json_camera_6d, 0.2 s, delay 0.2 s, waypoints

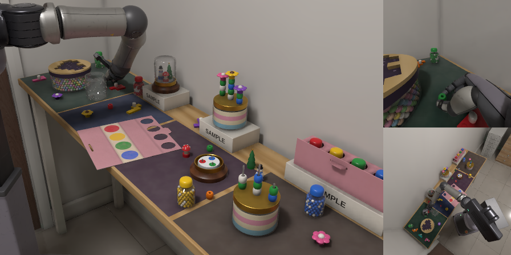R -342 -181 1605, -68 49 54, 35 -44 83, 5, tips 13 26 104, 13 51 105, 6 37 57, -8 34 51. Base. Camera 609, 1 -88 -47
{"arm": {"position": [-0.342, -0.181, 1.605], "rotation": [-0.648, -0.752, -0.123, 0.348, -0.436, 0.830], "gripper": 0.005, "thumb": [0.013, 0.026, 0.104], "index": [0.013, 0.051, 0.105], "middle": [0.006, 0.037, 0.057], "ring": [-0.008, 0.034, 0.051]}, "base": [0.000, 0.000, 0.000]}

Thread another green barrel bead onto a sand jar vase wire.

{"arm": {"position": [-0.342, -0.222, 1.583], "rotation": [-0.650, -0.749, -0.130, 0.339, -0.439, 0.832], "gripper": 0.000, "thumb": [0.014, 0.041, 0.099], "index": [0.015, 0.037, 0.100], "middle": [0.006, 0.037, 0.054], "ring": [-0.008, 0.035, 0.048]}, "base": [0.000, 0.000, 0.001]}
